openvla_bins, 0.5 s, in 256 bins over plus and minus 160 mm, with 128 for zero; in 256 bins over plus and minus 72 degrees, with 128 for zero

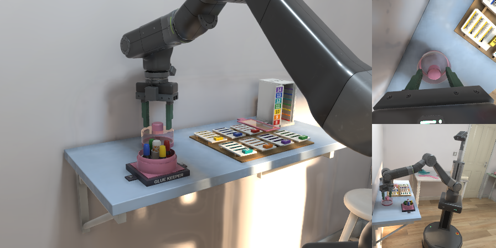R -82 0 987, -1 96 27, 94 10 -32, 60. Camera 333, 1 -96 -27

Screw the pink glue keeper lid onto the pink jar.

128 125 126 128 127 128 1
